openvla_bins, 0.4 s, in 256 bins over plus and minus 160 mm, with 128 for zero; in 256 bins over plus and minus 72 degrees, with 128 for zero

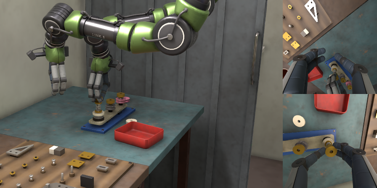R -143 12 1453, -8 99 13, -37 9 -92, 18, tips 0 -17 143, 12 16 145, -12 19 146. L -267 -17 1335, -2 95 30, -42 -28 87, 23, tips 0 20 145, 12 -19 146, -12 -19 146. Base. Camera 560, 2 -95 -30

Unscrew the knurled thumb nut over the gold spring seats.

126 128 128 130 41 101 5 128 128 128 128 128 128 128 128 128 128 128 128 128 128 128 47 128 128 128 128 128 128 128 128 128 128 128 128
